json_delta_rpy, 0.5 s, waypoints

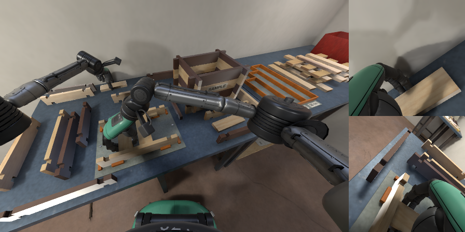R 336 171 46, 0 2 -100, -34 94 1, 42, tips 15 18 124, 24 74 126, 6 75 125, -10 43 56, -22 42 51. L 728 368 16, 5 2 -100, -93 -37 -5, 42, tips 14 -17 124, 24 -74 126, 6 -74 125, -10 -40 62, -21 -40 56. Base. Head 0 41. Camera 146 0 422, 65 0 -76, 0 -100 0

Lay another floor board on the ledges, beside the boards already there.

{"right": {"position": {"x": 0.2, "y": 0.3, "z": -0.5}, "grip": 0.47, "thumb": {"thumb_x": -0.2, "thumb_y": -2.4, "thumb_z": 0.0}, "index": {"index_x": 0.0, "index_y": 2.2, "index_z": 0.0}, "middle": {"middle_x": -0.1, "middle_y": 2.0, "middle_z": 0.1}, "ring": {"ring_x": -0.1, "ring_y": 0.3, "ring_z": -0.2}, "little": {"little_x": 0.4, "little_y": 0.0, "little_z": 0.0}}, "left": {"position": {"x": 0.4, "y": 0.9, "z": -1.6}, "rotation": {"roll": 0.6, "pitch": -0.1, "yaw": 0.1}, "grip": 0.28, "thumb": {"thumb_x": 2.0, "thumb_y": -24.8, "thumb_z": -6.0}, "index": {"index_x": -1.0, "index_y": 10.9, "index_z": -2.4}, "middle": {"middle_x": -0.2, "middle_y": 11.0, "middle_z": -3.4}, "ring": {"ring_x": 0.1, "ring_y": -1.1, "ring_z": -5.0}, "little": {"little_x": 0.1, "little_y": -1.9, "little_z": -5.1}}, "base": {"forward": 0.0, "left": -0.2, "turn_left": 0.0}, "head": {"pan": -0.1, "tilt": -0.1}}
